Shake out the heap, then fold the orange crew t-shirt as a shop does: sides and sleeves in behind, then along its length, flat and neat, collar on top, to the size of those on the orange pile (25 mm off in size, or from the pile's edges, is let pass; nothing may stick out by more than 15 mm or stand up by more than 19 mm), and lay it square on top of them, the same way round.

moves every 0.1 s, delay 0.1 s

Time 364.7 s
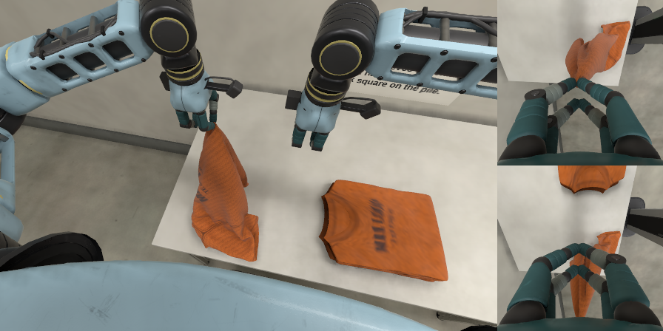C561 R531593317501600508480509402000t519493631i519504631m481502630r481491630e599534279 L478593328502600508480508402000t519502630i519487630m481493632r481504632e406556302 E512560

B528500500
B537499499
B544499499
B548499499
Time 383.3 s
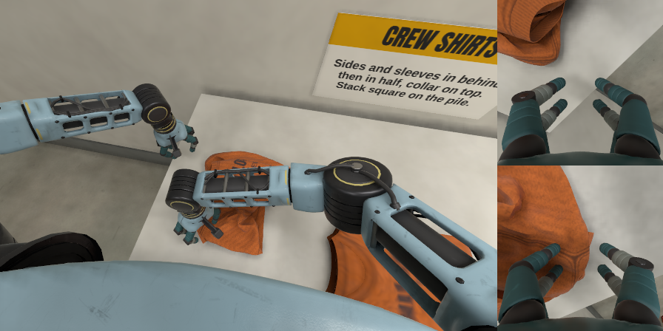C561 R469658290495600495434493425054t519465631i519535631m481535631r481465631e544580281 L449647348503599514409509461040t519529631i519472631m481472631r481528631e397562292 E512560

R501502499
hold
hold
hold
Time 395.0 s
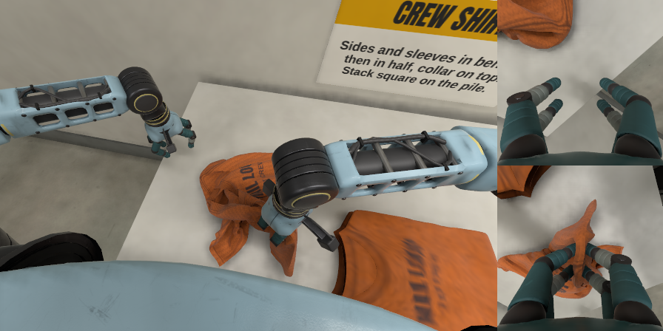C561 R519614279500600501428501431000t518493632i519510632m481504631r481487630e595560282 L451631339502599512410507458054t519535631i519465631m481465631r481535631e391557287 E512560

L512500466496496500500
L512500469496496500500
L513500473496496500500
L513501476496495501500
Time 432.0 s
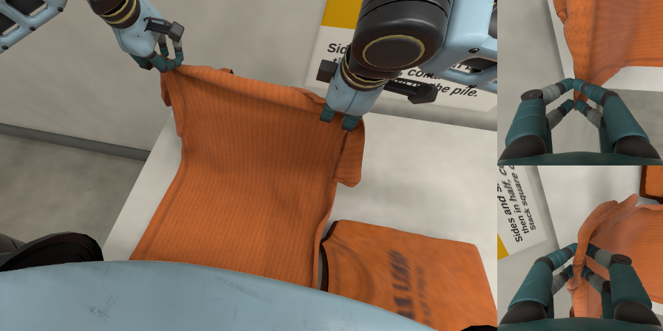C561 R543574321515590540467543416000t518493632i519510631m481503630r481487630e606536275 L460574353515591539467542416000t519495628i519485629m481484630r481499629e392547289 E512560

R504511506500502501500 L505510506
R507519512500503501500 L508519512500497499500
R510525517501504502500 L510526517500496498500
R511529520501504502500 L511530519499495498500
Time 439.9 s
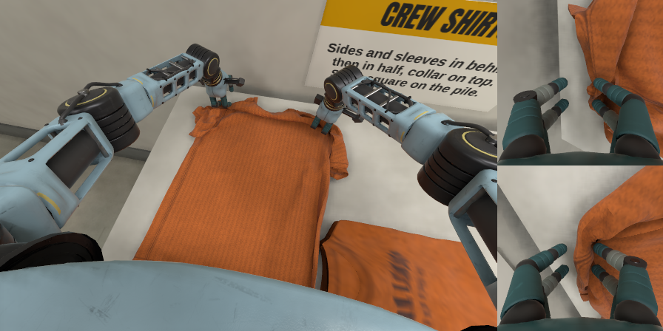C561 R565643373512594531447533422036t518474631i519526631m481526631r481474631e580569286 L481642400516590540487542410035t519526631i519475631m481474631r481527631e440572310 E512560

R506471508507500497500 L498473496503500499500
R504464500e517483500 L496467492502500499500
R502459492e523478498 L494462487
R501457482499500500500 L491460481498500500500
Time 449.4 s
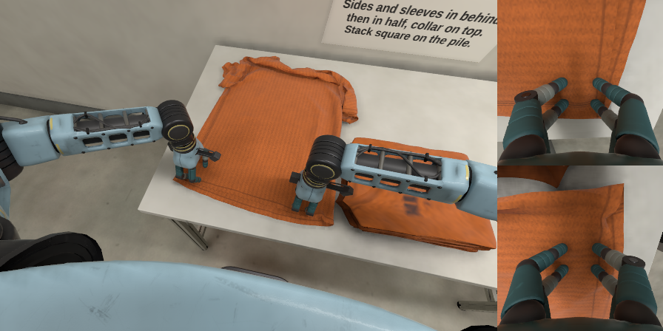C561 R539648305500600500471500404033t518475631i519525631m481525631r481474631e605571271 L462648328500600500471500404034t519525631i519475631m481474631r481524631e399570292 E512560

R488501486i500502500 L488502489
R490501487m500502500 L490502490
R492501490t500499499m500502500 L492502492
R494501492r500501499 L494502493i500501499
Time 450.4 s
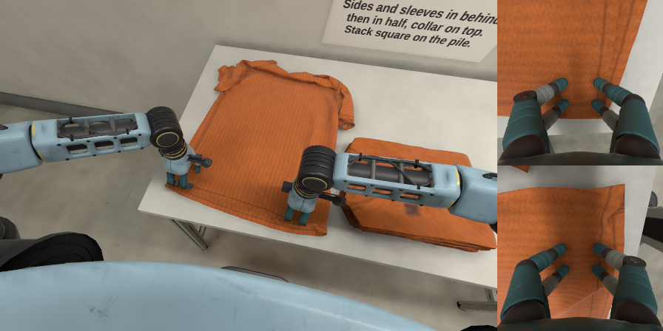C561 R535648300500600500471500404035t518474631i519525631m481526631r481475631e603573272 L458648324500600500471500404035t519526631i519475630m481474631r481526631e395568288 E512560

Rt501501500 Li500499501
Rr500500501 Li500500501
R500496500 L499497499
R500488500 L499489499r500501501
R501477501501499500500r500499500 L499477500
R502466503t499500500m500499500 L500466501501499500500r500499500
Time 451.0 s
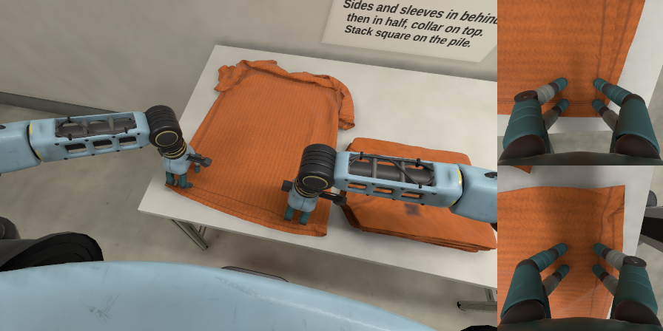C561 R535646300500600500471500404035t519475631i519526631m481527631r481475631e603572272 L457646324500600500471500404035t518526631i519474631m481475631r481527632e394567288 E512560

R505459507502500500500i500499500 L502459505502499500500
R509455514503501500500 L505458513503499500500
R514456522503501499500 L507459522503499500500
R519459529503501499500 L510462530503499500500
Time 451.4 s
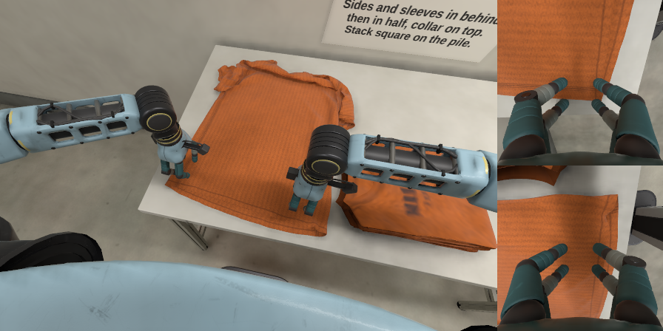C561 R536632303500600503471502404034t518475631i519525631m481526631r481474631e606567272 L458633327500600502472502404035t518526631i519475631m481475631r481526631e393563288 E512560

R523465533503501499500 L511467535503499499500
R526471534503501499500 L513472537504499499500
R528477532504501499500 L513477536504499499500
R530483530505501499500 L514482535505499499500
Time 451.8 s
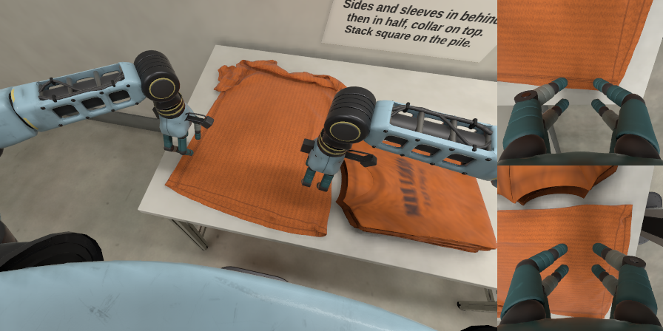C561 R544621314501600506470506405034t518475631i519525631m481526631r481474631e608561272 L462623338501600506473506404035t518526631i519475631m481475631r481526631e396562292 E512560

R533487529505501499500 L515485535505499499500e520497519
R536491528505502499500 L516488536506499499500
R540493528505502499500 L517489537506499499500
R542494529506502499500 L517491538506498499500
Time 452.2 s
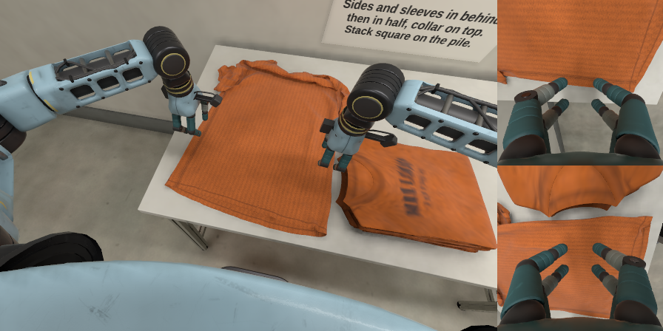C561 R555617324502599511469511406034t518475631i519525631m481526631r481474631e612558269 L466618351502599511475511404035t518526631i519475631m481475631r481526631e403562298 E512560

R541495526506502499500 L517494535505498499500
R536497521 L514496530505498499500
R526498514503501499500 L510498521
hold
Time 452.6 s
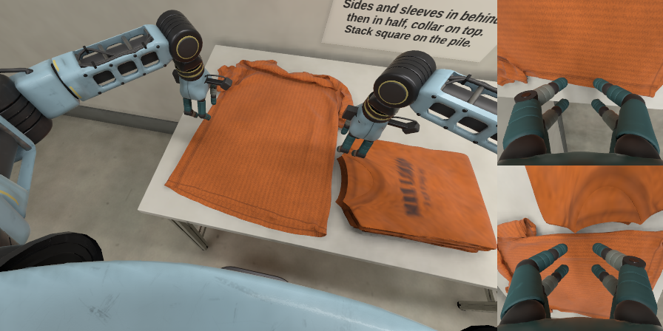C561 R567616333503599516467516407034t518475631i519525631m481526631r481474631e615557265 L471616362503599515477516404035t518526631i519475631m481475631r481526631e410562304 E512560

R505499502 L502499504
hold
hold
hold
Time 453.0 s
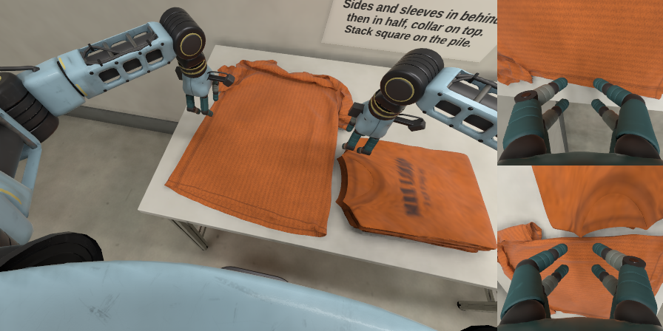C561 R570615334503598517467517407034t518475631i519525631m481526631r481474631e615556265 L472616364503599517477517404035t518526631i519475631m481475631r481526631e412562305 E512560

hold
hold
R499500499
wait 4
B504500500
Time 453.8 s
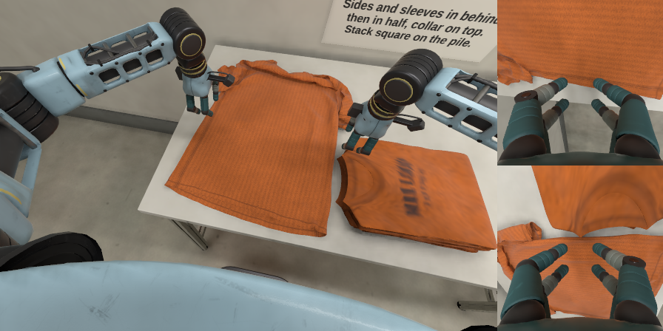C561 R570616334503598517467517407034t518475631i519525631m481526631r481474631e615557265 L472616364503598517477517404035t518526631i519475631m481475631r481526631e412562305 E512560

B512500500
B522500500
B530500499
B537500499
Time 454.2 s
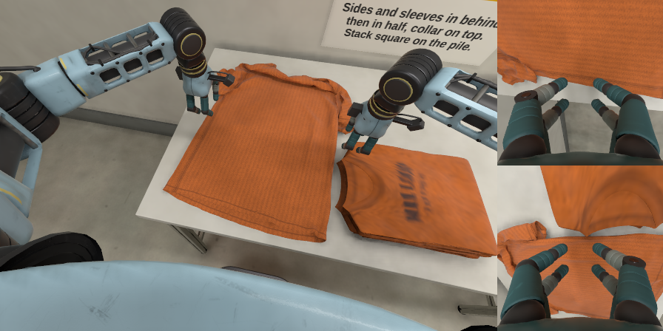C561 R570615335503598517467518407034t518475631i519525631m481526631r481474631e615557265 L472616365503598517477518404035t518526631i519475631m481475631r481526631e413562305 E512560

B543501499
B548501499
B552500499
B554500499
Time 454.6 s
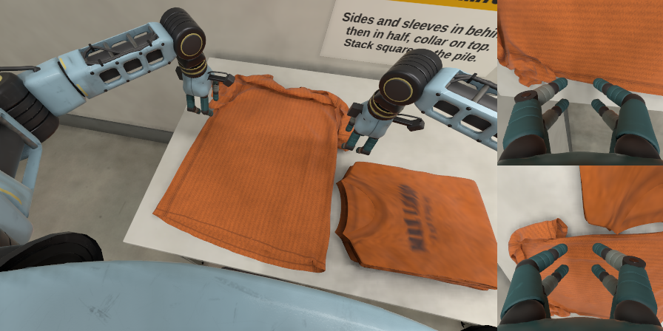C561 R570616335503598517467517407034t518475631i519525631m481526631r481474631e615557263 L472616365503598517477517404035t518526631i519475631m481475631r481526631e412562303 E512560

B555501499
B554501499
B551500499
B546500499
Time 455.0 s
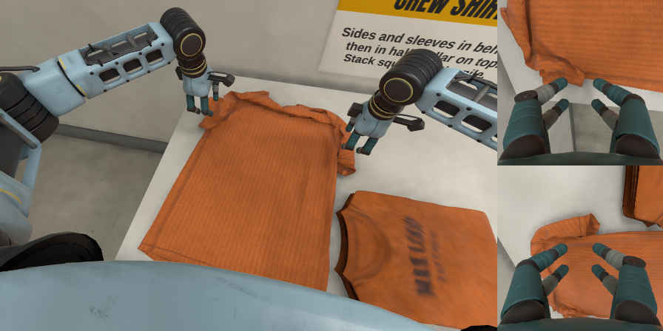C561 R570616334503598517467517407034t518475631i519525631m481526631r481474631e615557262 L472616364503599517477517404035t518526631i519475631m481475631r481526631e412562302 E512560

B540500499
B534500500
B527500500
B518500500
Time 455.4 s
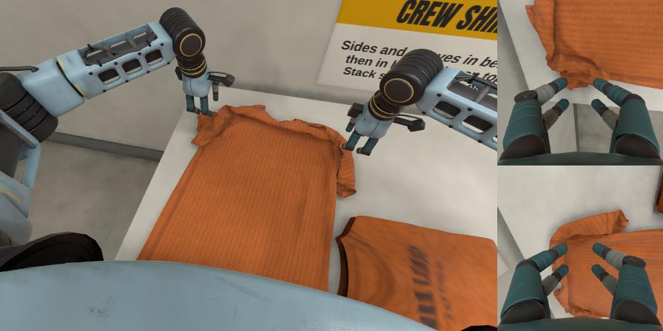C561 R569616334503598517467517407034t518475631i519525631m481526631r481474631e615556262 L472616364503599517477517404035t518526631i519475631m481475631r481526631e412562303 E512560

B509500500
hold
hold
L500499498
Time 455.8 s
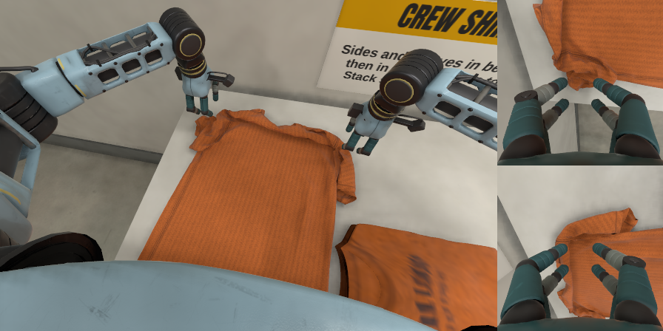C561 R569616334503598517467517407034t518475631i519525631m481526631r481474631e615556264 L472616364503598517477517404035t518526631i519475631m481475631r481526631e412562304 E512560

R500500501
hold
hold
hold
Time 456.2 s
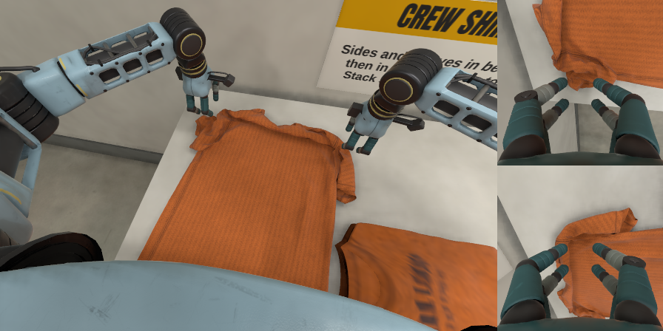C561 R570616334503598517467517407034t518475631i519525631m481526631r481474631e615557265 L472616364503599517477517404035t518526631i519475631m481475631r481526631e412562305 E512560

hold
R496498504501499499500t500505500i500495500m500495500r500505500 L505498502501500500500t500495500i500506500m500506500r500494500
R492498512503499499500 L512498507503500499500
R486497522505498498500i500495500m500495500r500505500 L521496514505500498500t500495500i500506500m500506500r500494500
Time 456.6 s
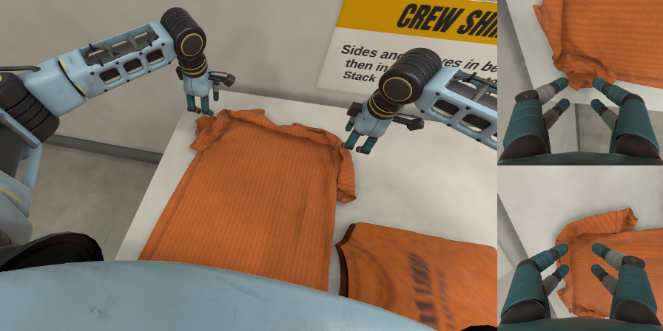C561 R569615335504598518467518407030t518477631i519523631m481524631r481476631e615557265 L473616365503598517477518404030t518524631i519477631m481477632r481524631e413562305 E512560

R482496529507498498500t500505500i500495500m500495500r500505500 L527495519507500498500t500495500i500506500m500506500r500494500
R478494532508497497500i500495500m500495500r500505500 L531494521508501498500t500495500i500506500m500506500r500494500
R477494534509497497500t500505500i500495500m500495500r500505500 L532494522509501498500t500495500i500506500m500506500r500494500
R477494534509497497500t500505500i500495500m500495500r500505500 L533494521509501497500t500495500i500506500m500506500r500494500
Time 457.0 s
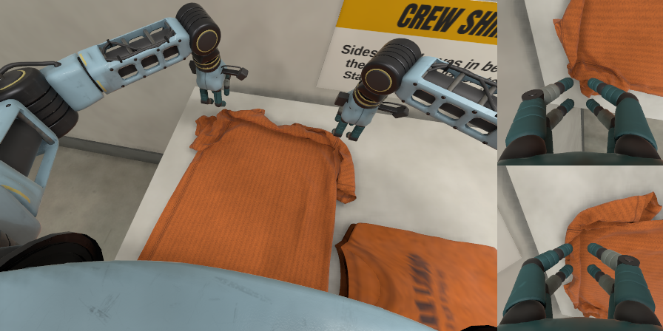C561 R563614345506597524470525408018t518483631i519517631m481518631r481482631e610557271 L482614371505597524477525406017t518517631i519484631m481484632r481517631e419562308 E512560

R477494535509497497500t500505500i500495500m500495500r500505500 L533493522509500497500t500495500i500506500m500506500r500494500
R477494535509497497500t500505500i500495500m500495500r500505500 L534493522509500497500t500495500i500506500m500506500r500494500
R477494535509497497500t500505500i500495500m500495500r500505500 L534493522509500497500t500495500i500506500m500506500r500494500
R477494535509497497500t500505500i500495500m500495500r500505500 L534494522510501498500t500495500i500506500m500506500r500494500
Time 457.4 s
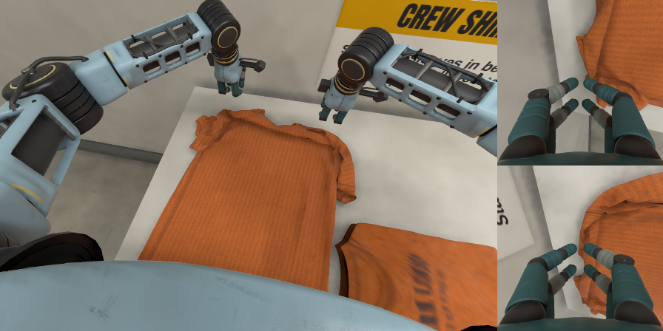C561 R556612357508594533474534410007t518489631i519512631m481512631r481487631e601557278 L493612379508594533478534409004t518511631i519491631m481491632r481510631e428562311 E512560

R477493534509497497500t500505500i500495500m500495500r500505500 L533494521509501498500t500495500r500495500
R480494529508497497500t500505500i500495500m500495500r500505500 L528495518508500498500t500495500
R484495522507498497500t500502500i500497500m500497500 L522495514507500498500t500495498i500509496m500510496r500491496
R491497513t500506497i500490496m500491496r500509496 L513496508t500488494i500520489m500521489r500479489
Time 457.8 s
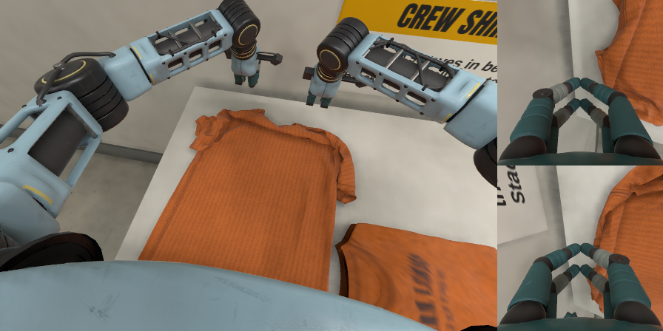C561 R548611368510591541479542412000t518494631i519508632m481507631r481492631e591556284 L503611387510591541478542412000t518507632i519493632m481493632r481507632e439562313 E512560

Rt500513494i500479489m500481490r500520490 Lt500483491i500527484m500527484r500473484
Rt500519489i500470481m500472482r500528482 Lt500480488i500531479m500531478r500468478
Rt500520488i500469479m500471480r500529480 Lm500531478
hold
L500500499
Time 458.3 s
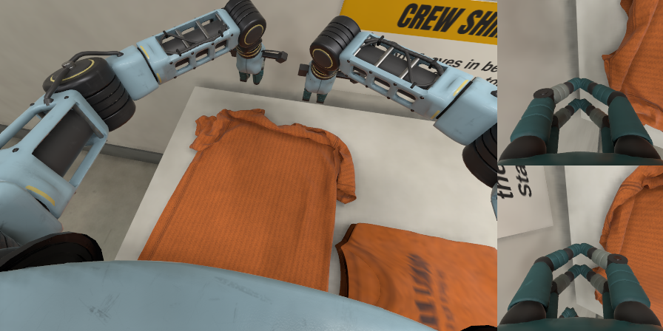C561 R547610371511589544480545413000t518496630i519506631m481505630r481495630e588556286 L506610388511589544478545414000t518505630i519495631m481495632r481505631e442562313 E512560

R500502499 L500502499
R500507498e499506501 L500507499t501481489e502505501
R500515498e499514501 L500515498e501513501
R500524498e499524501 L500524498e501523501
R500531499e498531500 L500531499e502530500
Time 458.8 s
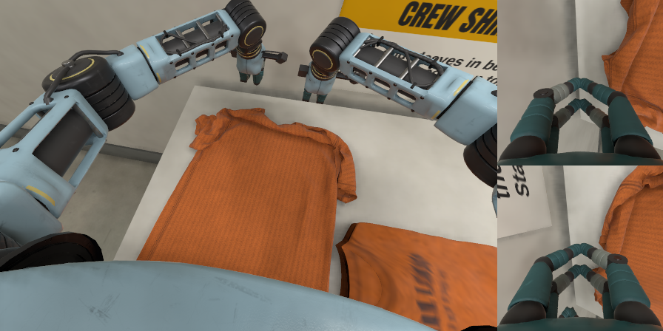C561 R547610371511589544480546413000t518496630i519506631m481505630r481495630e588556286 L506610389511589544478546414000t519505630i519495631m481495632r481505631e442561314 E512560

R500537499e498534500 L500536499t500481489e503534499
R499535499e498533500 L500535499e503533499
R499531499e498532500 L499532498e502532500
R499528499e499531500 L499529498e502530500
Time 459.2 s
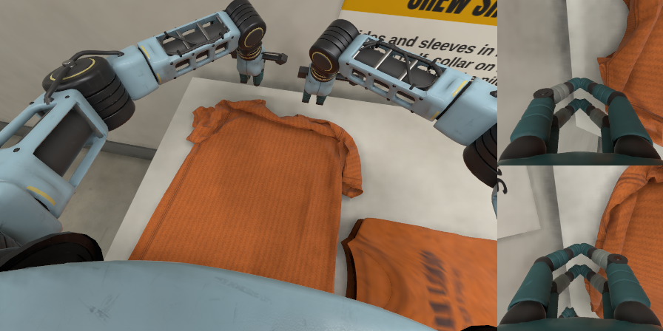C561 R547612371511589544480545413000t518496630i519506631m481505630r481495630e588556286 L506612388511589544478545414000t519505630i519495631m481495632r481505631e442561313 E512560

R500528499e499531500 L499528498e502530500
R500526499e499529500 L500526499e502529500
R500520499e500525500 L500520499e502525500
R500511499
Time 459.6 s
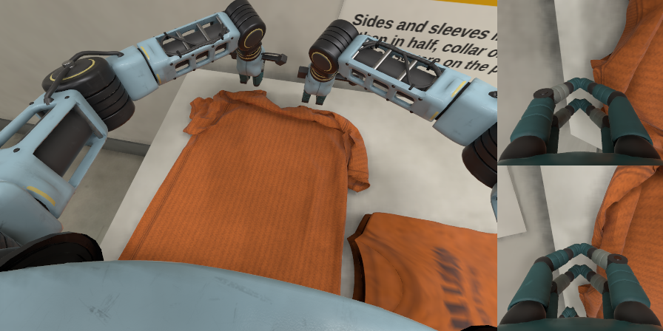C561 R547612371511589544480545413000t518496630i519506631m481505630r481495630e588556286 L506612388511589544478545414000t519505630i519495631m481495632r481505631e442562313 E512560

hold
hold
hold
hold
